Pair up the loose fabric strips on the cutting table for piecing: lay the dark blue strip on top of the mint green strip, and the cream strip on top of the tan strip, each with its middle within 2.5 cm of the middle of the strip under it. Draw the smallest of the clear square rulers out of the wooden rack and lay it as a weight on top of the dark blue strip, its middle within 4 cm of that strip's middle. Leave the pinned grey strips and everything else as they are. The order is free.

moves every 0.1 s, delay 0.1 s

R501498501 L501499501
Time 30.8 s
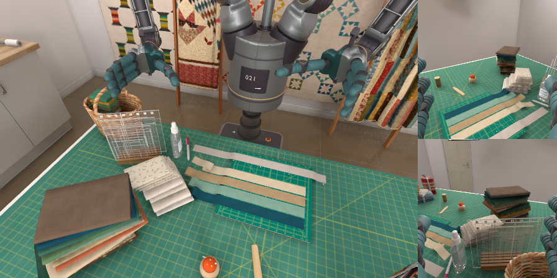C544 R435612442509506401400501491201t500381732i537616735m500616735r463616735e419499555 L577596410425507435435501576201t500620732i537383734m500383734r463383734e674483479

Li500497499r500497499
L501498501i500483493r500483493
Li500472487r500472487
Li500463478r500463478
hold
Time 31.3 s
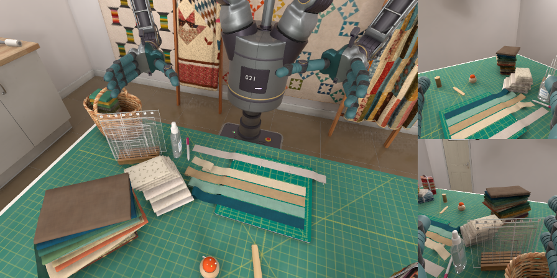C544 R435612442509506401400501491201t500381732i537616735m500616735r463616735e420498555 L578596410425507435434501576201t500620732i537361725m500383734r463361725e674483480

Li500481485r500481485
Li500490492r500490492
hold
Lt500499500m500501500
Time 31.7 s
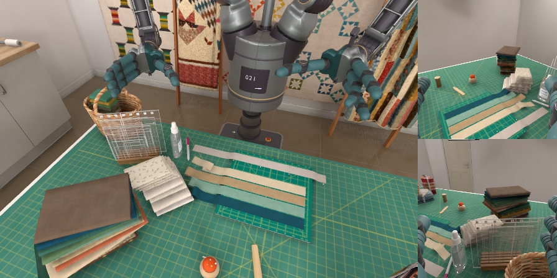C544 R435612442509506401400501491201t500381732i537616735m500616735r463616735e420498555 L577596410425507435434501576201t500620732i537335706m500383734r463335706e674483480

L499499501t500494500m500506500
L496501501501500498500t500489500m500512500
L492503500502501496500t500489500m500512500
L487504500503502494500t500490500m500511500
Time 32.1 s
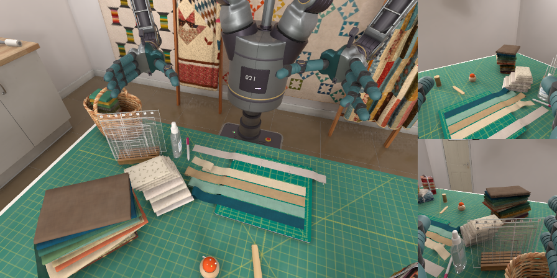C544 R435612442509506401400501491201t500381732i537616735m500616735r463616735e420498555 L576597410425509435435501576190t500611732i537336706m500393735r463336706e673483479

L482507498505502492500t500493500m500511500
L479509498506502490500t500494500m500511500
L478509498506502489500t500494500m500511500
L478509499507501489500t500493499m500511500
